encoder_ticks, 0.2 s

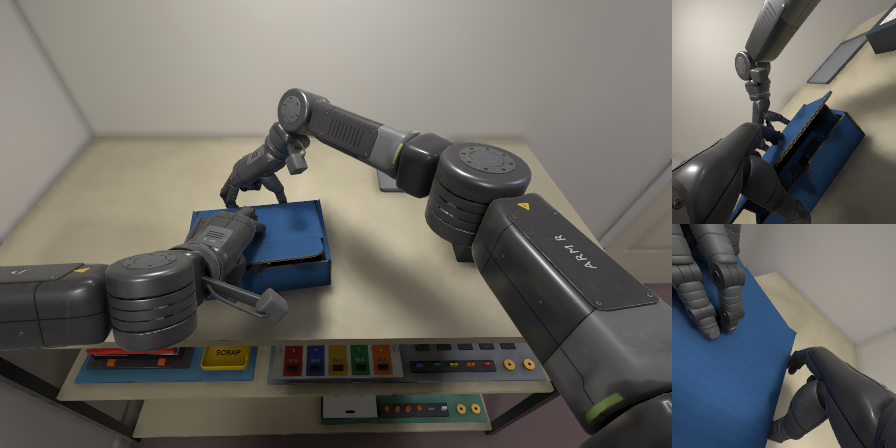R joints 88 7 -87 41 114 -63 -57, 621 21 57, 1 0 -100, 12 99 0, 80, tips 15 -1 124, 23 95 126, 6 94 125, -10 40 66, -21 39 60. L joints 91 37 -97 131 25 -77 78, 454 44 108, 33 -2 -94, -86 39 -31, 96, tips 16 13 123, 23 -106 124, 6 -107 126, -10 -41 66, -21 -39 60. Torso joints 238. Base. Head -13 42. Camera 120 -17 525, 66 -16 -73, -22 -98 2
3051,2123,1061,2517,3341,1332,1400,80,15,-1,124,23,95,126,6,94,125,-10,40,66,-21,39,60,3078,2467,947,3540,2331,1173,2941,96,16,13,123,23,-106,124,6,-107,126,-10,-41,66,-21,-39,60,238,0,0,2048,1904,2522

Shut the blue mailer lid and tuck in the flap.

3051,2122,1061,2516,3342,1330,1398,80,15,0,125,23,94,126,6,94,125,-11,40,66,-21,39,60,3017,2464,891,3554,2145,1148,2982,96,15,12,123,24,-105,125,7,-106,125,-10,-41,67,-22,-39,59,237,0,0,2048,1904,2522
